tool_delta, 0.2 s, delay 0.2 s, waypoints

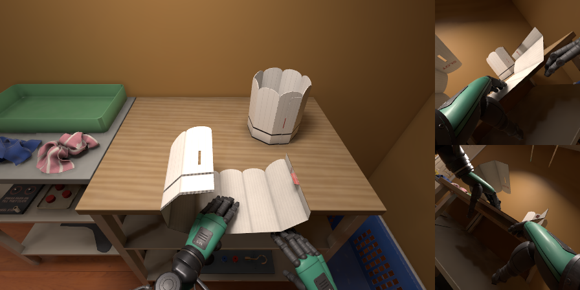R 169 596 224, -39 59 71, -29 -81 52, 96, tips 15 -12 123, 21 106 124, 4 106 125, -13 107 122, -28 105 102. L 24 547 284, 34 74 58, -37 68 -64, 96, tips 15 12 123, 21 -106 124, 4 -108 125, -13 -107 121, -28 -104 102. Base. Head 0 36. Camera 1318, 0 67 74, 100 0 0

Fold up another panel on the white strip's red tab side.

R504510496501500500500t500500500i500500500m499500501r500500500l500500500 L500503503498500500494t499500500i500504501m500506501r500500500 B500500500 E500499
